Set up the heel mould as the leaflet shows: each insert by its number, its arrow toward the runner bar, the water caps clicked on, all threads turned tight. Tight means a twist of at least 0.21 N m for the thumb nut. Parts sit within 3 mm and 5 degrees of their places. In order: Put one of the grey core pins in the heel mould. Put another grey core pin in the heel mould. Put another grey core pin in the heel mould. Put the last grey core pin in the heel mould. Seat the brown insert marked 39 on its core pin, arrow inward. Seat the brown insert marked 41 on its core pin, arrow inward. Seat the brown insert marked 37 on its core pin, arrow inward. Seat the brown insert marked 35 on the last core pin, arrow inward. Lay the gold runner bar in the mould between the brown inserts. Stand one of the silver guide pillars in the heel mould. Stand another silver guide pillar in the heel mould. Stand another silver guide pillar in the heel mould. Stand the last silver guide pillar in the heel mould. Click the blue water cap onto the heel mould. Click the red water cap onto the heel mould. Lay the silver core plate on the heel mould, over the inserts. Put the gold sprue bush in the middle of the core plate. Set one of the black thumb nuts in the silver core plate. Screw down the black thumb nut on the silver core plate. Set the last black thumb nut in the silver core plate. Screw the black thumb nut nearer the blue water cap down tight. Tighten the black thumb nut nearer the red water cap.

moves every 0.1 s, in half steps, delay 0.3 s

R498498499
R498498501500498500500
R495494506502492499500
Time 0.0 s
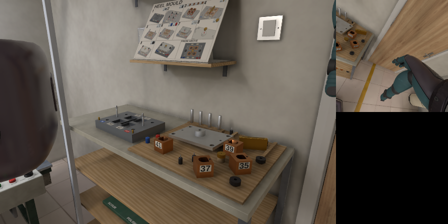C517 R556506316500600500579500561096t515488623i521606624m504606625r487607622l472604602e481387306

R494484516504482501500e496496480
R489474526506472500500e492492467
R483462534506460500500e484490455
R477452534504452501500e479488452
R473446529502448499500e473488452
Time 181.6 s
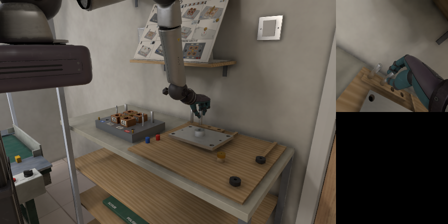C517 R539572495527591531560459569009t515533624i524557625m506558625r490542556l478542551e499454429

R411458502495476504500
R378460503493468504500
R363460503491464505500
R357462503491462505500t501520493i498492497m499491496
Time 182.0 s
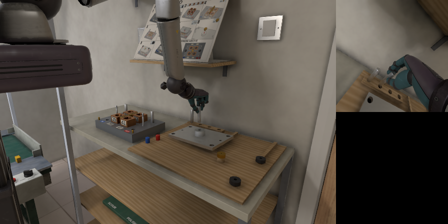C517 R535566495526592531558460571008t515534624i524556625m507557625r490543556l478541551e498448429

R355464504491462505500
R353468504493464504500t501519493
R353470504492468502500
R352472507494470502500
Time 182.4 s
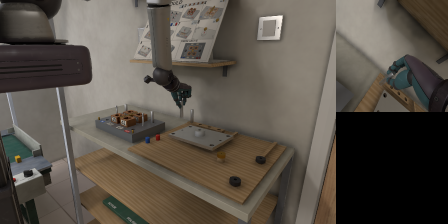C517 R513560495518594531544465583008t515533624i524556625m507557625r490543556l478541551e493438429

R352476507494474502500m499492496
R350480507494478502500
R350482507494482502500
R350488507496486501500
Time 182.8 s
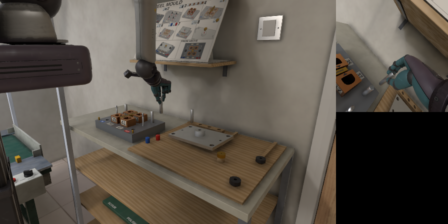C517 R489555496511595529528469591008t515534624i525556625m506557625r490543556l478541551e486431432

R350492509498490501500
R348496510498494501500t501520493m500491496
R348500510
R350502509
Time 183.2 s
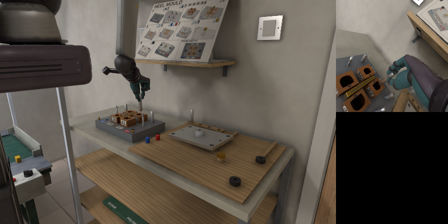C517 R465553498508596528519471594007t515534624i524556625m506557625r490543556l478541551e475427438

R354508508
R381524506
R413540503e447552541
R450546500e476556532
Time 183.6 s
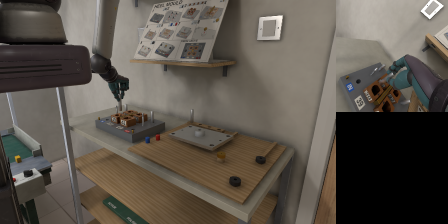C517 R441553499507596527518472594007t515534624i525556625m506557625r490543556l478541551e460427446

R477540499e492548523
R491528498e498534515
R498518499e497522509
R499510498
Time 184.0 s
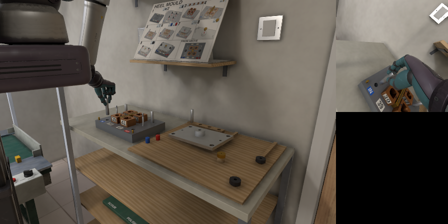C517 R427559500507596527518472594007t515534624i525556625m506557625r490543556l478541551e450433452

R499504498
hold
Rt501519493m500492496
hold
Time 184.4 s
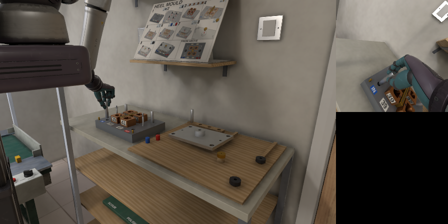C517 R426563500507596527518472594007t515534624i525556625m506557625r490543556l478541551e449438454

hold
hold
hold
hold
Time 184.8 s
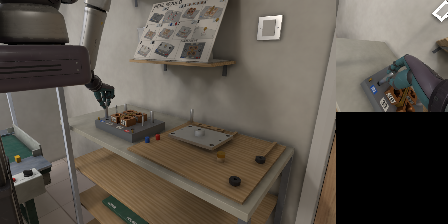C517 R426563500507596527518472594008t515534624i525556625m507557625r490543556l478541551e449438454

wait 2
R501500496502500501500
R498504494505500503500
R498506492507500502500
R498506492507500502500
R499506496
R501504498
R501504498
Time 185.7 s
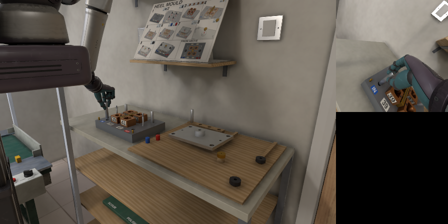C517 R426564500506596529518471594008t515534624i525556625m507557625r490543556l478541551e450439455

R501504498
R501504498
R499506498
R499506498
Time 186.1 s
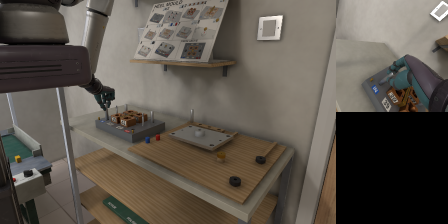C517 R426565500505595531518469593008t515534624i525556625m507557625r490543556l478541551e450441455

R499506498
hold
hold
hold
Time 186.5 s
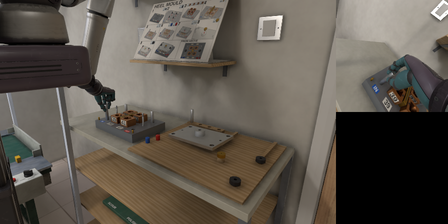C517 R426566500505595531518469593008t515534624i525556625m507557625r490543556l478541551e450443456

R499506496
R499516496
R499524496501500502500
R501524498
R501516498499500502500
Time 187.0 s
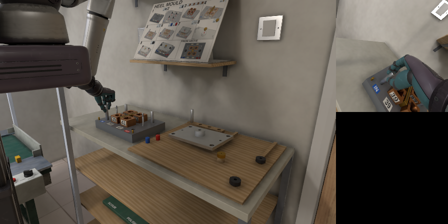C517 R426567500505595531518469593008t515534624i525556625m507557625r490543556l478541551e450443456

hold
hold
Rt502520493
hold
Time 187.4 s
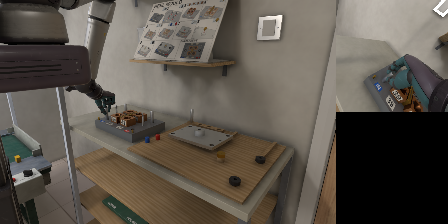C517 R426571500505595531518469593007t515534624i525556625m507557625r490543556l478541551e451447457

hold
Rt501510497i499496499m499496499
Rt500499500i500499500m500499500
Rt500498500i500502500m500502500
Rt500496500i500504500m501504500
R499500498t500493500i501511500m500509500r500499502l500499501
